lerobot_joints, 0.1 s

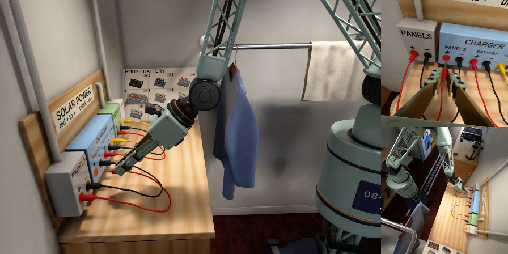R joints 64 40 125 11 -33 -4, 375 -793 119, 22 -70 -67, -95 -30 0, 14. Torso joints 195. Base. Camera 935 -405 541, -87 -26 -41, -28 96 -2
{"j1.pos": 64.1, "j2.pos": 40.1, "j3.pos": 125.0, "j4.pos": 11.1, "j5.pos": -32.9, "j6.pos": -3.5, "grip.pos": 8, "t1.pos": 194.7, "forward.pos": 0.0, "left.pos": 0.0, "turn_left.pos": 0.0}

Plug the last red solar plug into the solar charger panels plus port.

{"j1.pos": 64.8, "j2.pos": 40.7, "j3.pos": 123.3, "j4.pos": 9.1, "j5.pos": -31.7, "j6.pos": -3.2, "grip.pos": 0, "t1.pos": 194.7, "forward.pos": 0.0, "left.pos": 0.0, "turn_left.pos": 0.0}
